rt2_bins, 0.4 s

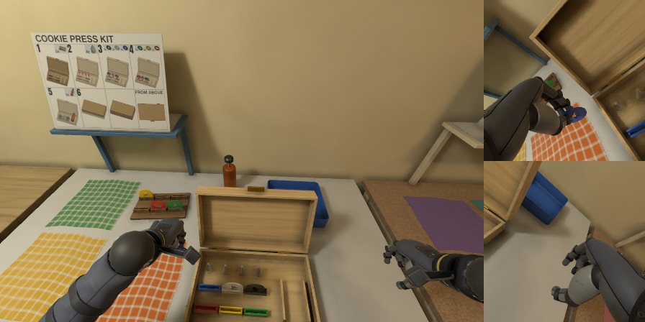R 382 -371 152, -1 0 -100, 100 0 -1, 27, tips 15 18 124, 15 76 125, 6 44 75, -10 40 66, -22 39 59. L 440 191 139, 7 5 -100, -99 8 -6, 0, tips 15 -40 124, 23 -53 125, 5 -53 125, -10 -42 56, -22 -42 51. Base. Head 1 38. Camera 136 2 688, 79 2 -62, 3 -100 0

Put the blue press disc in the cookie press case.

0 128 128 128 128 128 128 184 128 128 128 128 128 128 128 128 128 128 128 128 128 128 128 98 86 124 126 126 122 255 128 128 128 128 128 128 128 128 128 128 128 128 128 128 128 128 128 128 128 128
